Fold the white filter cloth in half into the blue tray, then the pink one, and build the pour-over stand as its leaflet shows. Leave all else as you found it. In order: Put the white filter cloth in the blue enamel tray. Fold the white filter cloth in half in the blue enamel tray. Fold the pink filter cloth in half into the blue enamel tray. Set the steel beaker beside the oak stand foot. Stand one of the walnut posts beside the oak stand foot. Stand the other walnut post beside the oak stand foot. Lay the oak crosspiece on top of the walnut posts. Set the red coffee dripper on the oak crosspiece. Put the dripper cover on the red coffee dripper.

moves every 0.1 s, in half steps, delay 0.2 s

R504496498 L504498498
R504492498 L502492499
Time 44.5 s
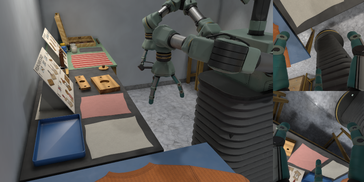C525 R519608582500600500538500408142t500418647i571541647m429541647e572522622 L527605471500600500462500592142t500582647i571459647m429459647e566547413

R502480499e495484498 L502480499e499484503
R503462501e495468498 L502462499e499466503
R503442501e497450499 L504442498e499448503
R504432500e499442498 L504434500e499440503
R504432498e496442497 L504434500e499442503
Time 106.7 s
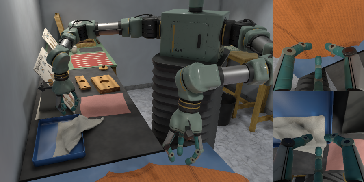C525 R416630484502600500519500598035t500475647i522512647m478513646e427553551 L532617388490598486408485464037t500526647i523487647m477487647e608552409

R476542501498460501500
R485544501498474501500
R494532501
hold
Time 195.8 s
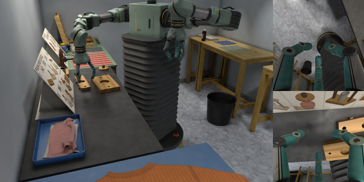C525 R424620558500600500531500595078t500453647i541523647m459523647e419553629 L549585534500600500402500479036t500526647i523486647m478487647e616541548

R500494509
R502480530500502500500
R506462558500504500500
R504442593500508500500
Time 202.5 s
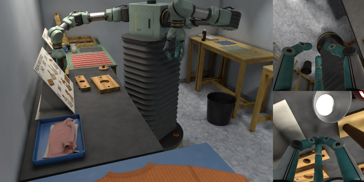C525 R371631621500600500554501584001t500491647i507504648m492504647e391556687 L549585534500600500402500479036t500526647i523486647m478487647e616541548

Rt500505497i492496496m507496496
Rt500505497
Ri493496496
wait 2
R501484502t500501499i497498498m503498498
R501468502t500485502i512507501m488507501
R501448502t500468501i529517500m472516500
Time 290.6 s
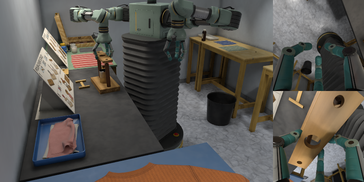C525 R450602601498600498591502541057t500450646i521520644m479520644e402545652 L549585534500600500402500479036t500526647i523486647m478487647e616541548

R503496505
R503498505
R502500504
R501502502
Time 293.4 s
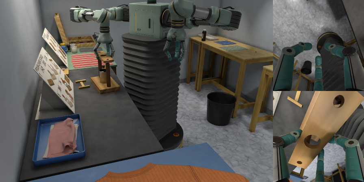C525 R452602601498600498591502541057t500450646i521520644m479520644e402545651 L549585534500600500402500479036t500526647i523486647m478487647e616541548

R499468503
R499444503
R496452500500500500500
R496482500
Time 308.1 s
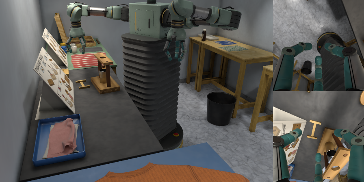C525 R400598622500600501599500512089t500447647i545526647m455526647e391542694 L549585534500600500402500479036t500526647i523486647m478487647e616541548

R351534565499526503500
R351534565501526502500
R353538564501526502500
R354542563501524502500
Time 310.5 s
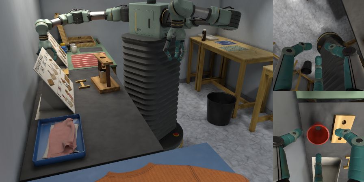C525 R341622647500600501597500478090t500447647i546526647m454526647e391554696 L549585534500600500402500479036t500526647i523486647m478487647e616541548

R502548495
R503550496
R503544501
R504530503
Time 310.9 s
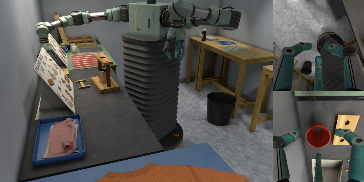C525 R341629646500600500597500478090t500447647i546526647m454526647e391558694 L549585534500600500402500479036t500526647i523486647m478487647e616541548

R502514504
hold
hold
hold
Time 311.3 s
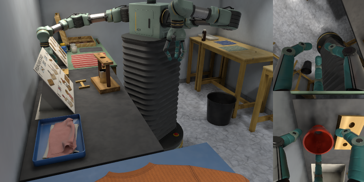C525 R341634646500600500597500478090t500447647i546526647m454526647e391560694 L548585534500600500402500479036t500526647i523486647m478487647e616541548

Rt500504500i497498500m504498500
Rt500505500i496497500
Rt500505500m504497500
Rt500505500i496498500m504497500
Rt500505500i496498500m504497500
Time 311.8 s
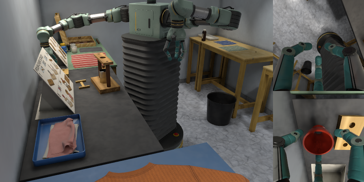C525 R341634646500600500597500478082t500452647i543524647m458524647e391560694 L549585534500600500402500479036t500526647i523486647m478487647e616541548

Rt500505500i496498500m504498500
Rt500505500i496498500m505498500
Rt500500499i496498500m505498500
Rt500501500i499500500m501500500
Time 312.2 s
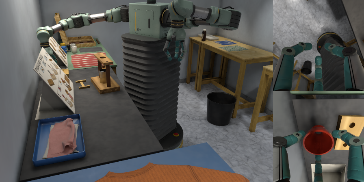C525 R341634646500600500597500478071t500457647i538522647m462522647e391560694 L549585534500600500402500479036t500526647i523486647m478487647e616541548

Rt500505499i494497499m505497499
Rt500511499i489493498m510494498
Rt500513497i485491496m515491496
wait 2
R504470503t500511498
R505442506
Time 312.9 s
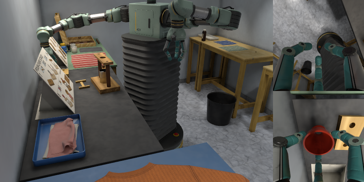C525 R341634646500600500597500478068t500459646i537521646m464521646e391560694 L548585534500600500402500479036t500526647i523486647m478487647e616541548

R515404515
R526384527
R536372538
R538372543
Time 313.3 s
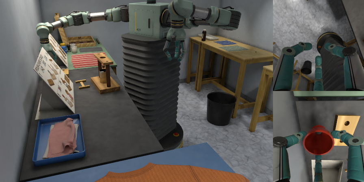C525 R342623647499600500597500478068t500458646i537521646m464521646e391554699 L548585534500600500402500479036t500526647i523486647m478487647e616541548

R537386540
R531408533
R520440521
hold
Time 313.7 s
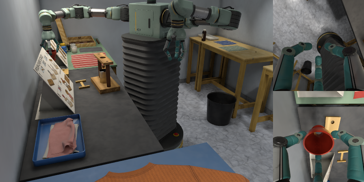C525 R348604654499600500597501477068t500458646i537521646m464521646e392545710 L549584534500600500402500479036t500526647i523486647m478487647e616541548

R505488504
hold
hold
hold
B496502495
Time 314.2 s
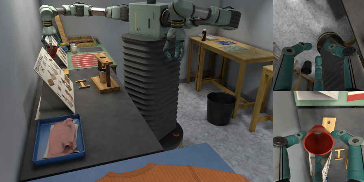C525 R349601655500600500597500478068t500458646i537521646m464521646e392543711 L548585534500600500402500479036t500526647i523486647m478487647e616541548

B485508481
B471515462
B461522448
R515484508498500501500 B458523444
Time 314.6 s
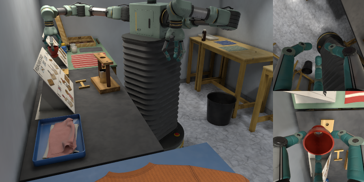C525 R353602665500600500596500473068t500458646i537521646m464521646e401543720 L546585535501600500401501484036t500526647i523486647m478487647e616541546

B463521452
B475513468
hold
hold
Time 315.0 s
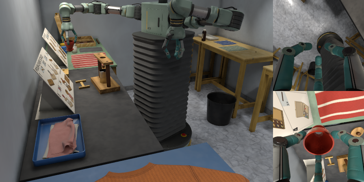C525 R374599695499600499592500461068t500458646i537521646m464521646e424543741 L549584540499600499400499497036t500526647i523486647m478487647e615541541

hold
hold
hold
hold
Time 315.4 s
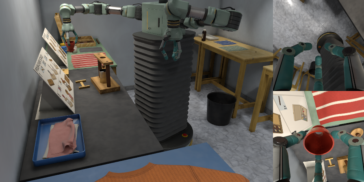C525 R370602693501600500592499460068t500458646i537521646m464521646e424543741 L544585538501600500400501497036t500526647i523486647m478487647e614541540

hold
hold
R498502496
hold
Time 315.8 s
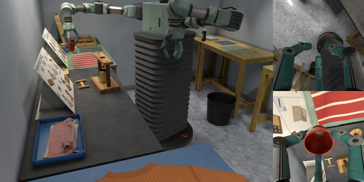C525 R372600694500600500592500460068t500458646i537521646m464521646e425543742 L546584539500600500400500497036t500526647i523486647m478487647e615541541

hold
hold
hold
R511470492 L503498501
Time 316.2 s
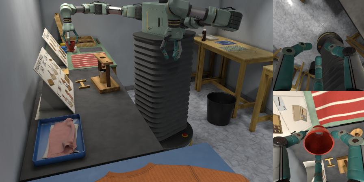C525 R372601694500600500592500460068t500458646i537521646m464521646e425543742 L546585539500600500400500497036t500526647i523486647m478487647e615541541

R519444476
R543424448
R566422423
R587434398
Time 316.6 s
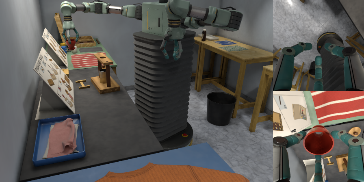C525 R374594691500600499592500460068t500458646i537521646m464521646e425540741 L546585539500600500400500497036t500526647i523486647m478487647e615541541

R596444386500502500500
R600458380
R601466379
R603472378
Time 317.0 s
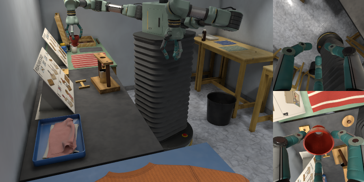C525 R388585674499600500591500460068t500458646i537521646m464521646e423536735 L546585539500600500400500497036t500526647i523486647m478487647e615541541

R603474378500502500500
R603474378
R603474378i487491497
R602474376
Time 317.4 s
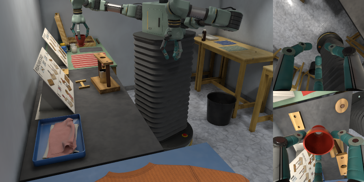C525 R405581653499600500591501459068t500458646i537521646m464521646e421534721 L546585539500600500400500497036t500526647i523486647m478487647e615541541

R602476376
R601476379499502498500
R601478379
R601482379
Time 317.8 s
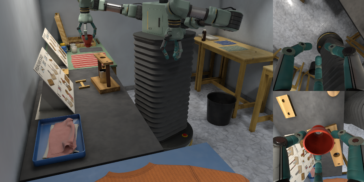C525 R421577633499600500591501458068t500458646i537521646m464521646e421531702 L546585539500600500400500497036t500526647i523486647m478487647e615541541

R601488379498502501500
R599500383
R593514393
R572532417
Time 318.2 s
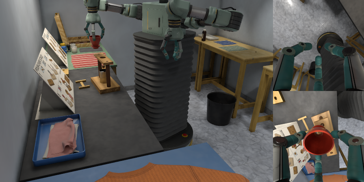C525 R438576613499600500590501457068t500458646i537521646m464521646e425530681 L546585539500600500400500497036t500526647i523486647m478487647e615541541

R547544448
R522536477
hold
hold
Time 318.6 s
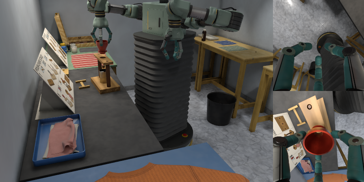C525 R447582601499600500590501457068t500458646i537521646m464521646e430534669 L546585538500600500400500497036t500526647i523486647m478487647e615541541

R502498504
hold
hold
hold
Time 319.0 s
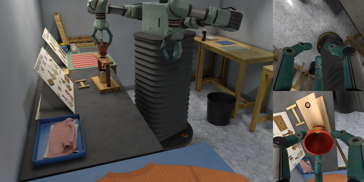C525 R448583601499600500590501457068t500458646i537521646m464521646e430535668 L546585539500600500400500497036t500526647i523486647m478487647e615541541

hold
R498496505
hold
R498496505
hold
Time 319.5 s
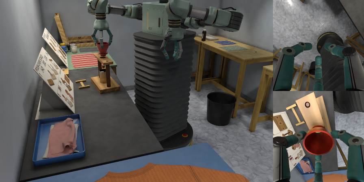C525 R447583601499600500590501457068t500458646i537521646m464521646e430535668 L546585539500600500400500497036t500526647i523486647m478487647e615541541

hold
R500500504
R497504504
R497508504499500498500
R496510502
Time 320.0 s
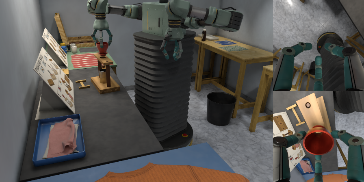C525 R447583601499600500590501457068t500458646i537521646m464521646e429535669 L546585539500600500400500497036t500526647i523486647m478487647e615541541

R496510502
R497512504499500498500
R499512503
R500512504
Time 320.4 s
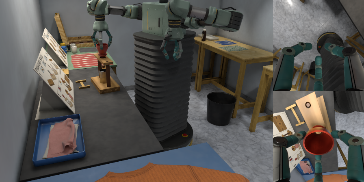C525 R447585601500600499590500457068t500458646i537521646m464521646e429537669 L546585539500600500400500497036t500526647i523486647m478487647e615541541

R502512504
R502512504
R502512504
R499512503
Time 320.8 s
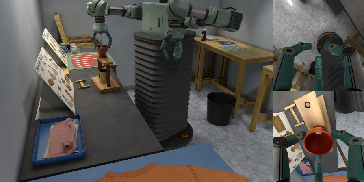C525 R447588601501600499590499457068t500458646i537521646m464521646e429539669 L546585539500600500400500497036t500526647i523486647m478487647e615541541

R499508503
hold
R500504504
hold
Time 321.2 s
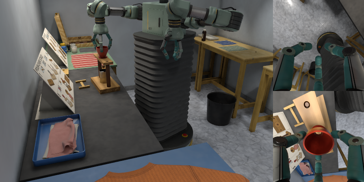C525 R447589601500600499590499457068t500458646i537521646m464521646e428539669 L546585539500600500400500497036t500526647i523486647m478487647e615541541

hold
R499498503
hold
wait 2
R502496504
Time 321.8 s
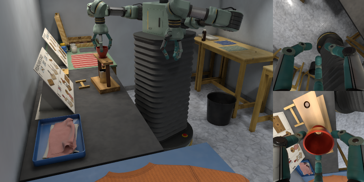C525 R446589601501600499590499457068t500458646i537521646m464521646e429539669 L546585539500600500400500497036t500526647i523486647m478487647e615541541

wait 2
Ri486492497m513491497
Rt500511498i486493497m512491497
R499498503t500505499i493496499m506496499
Rt500499500i501500500m500501500
Rt500498500i502500500m499501500
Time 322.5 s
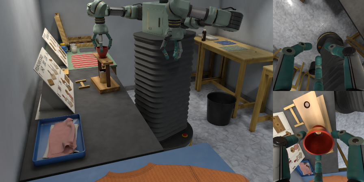C525 R447589601501600499590499457068t500458646i537521646m463520646e429539669 L546585539500600500400500497036t500526647i523486647m478487647e615541541

Rt500497500i503501500m498502500
Rt500497500i503501500m497502500
Rt500492500i507504500m493504500
Rt500492500m493504500
Ri504503500
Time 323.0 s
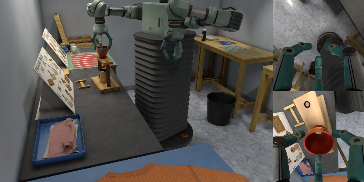C525 R446589601501600499590499457079t500453647i542523647m459523646e429539669 L546585539500600500400500497036t500526647i523486647m478487647e615541541

Rt500498500
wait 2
R502470504t500505500i495498500m505498500
R500442509t500512500i489494500m511494500
R498408530t500512500
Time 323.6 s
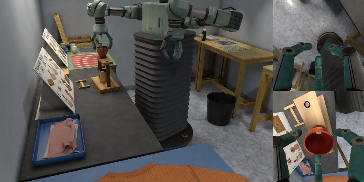C525 R446589601501600499590499457089t500447647i545526647m454526646e429539669 L546585539500600500400500497036t500526647i523486647m478487647e615541541

R495398559t500512500i490494500m510494500
R488434599500498500500t500512500i490494500m510494500
R482486629t500512500i490494500m510494500
R479542644t500501500i498499500m502499500
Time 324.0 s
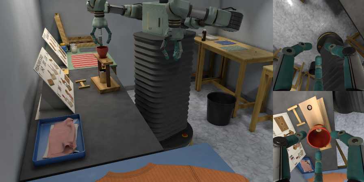C525 R446576606500600499590499457061t500462647i534520647m466519647e427529676 L546585538500600500400500497036t500526647i523486647m478487647e615541541

R477572645502498499500t500505498i493496498m507496498
R480588639t500501500i498499500m502499500
R480594635503498501500t500506499i494497499m505497499
R484596633t500508498i491495497m508495497
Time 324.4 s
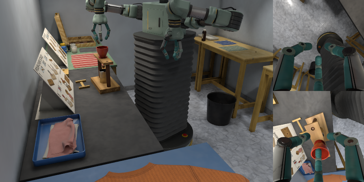C525 R442582628500600499591499458044t500470646i526515646m474515646e420537697 L546585539500600500400500497036t500526647i523486647m478487647e615541541

R482598634500496500500t500500501i500499500m501500500
R482598634t500502500i496497499m504498499
R482600634t500497501i504502502m497502502
R481602632503498501500
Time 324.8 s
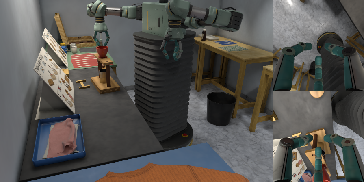C525 R439598649500600499591500459033t500475646i521512645m479512645e419548720 L546585539500600500400500497036t500526647i523486647m478487647e615541541

R483604626503498501500t500498501
R484608617
R487610604500498500500
R490602580
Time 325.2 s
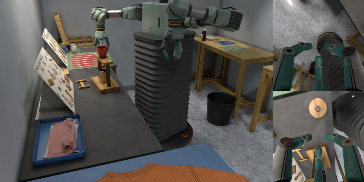C525 R436615670500600500592500460038t500473646i523513646m477513646e425556742 L546585539500600500400500497036t500526647i523486647m478487647e615541541

R494586553
R497554529
R499526512
hold
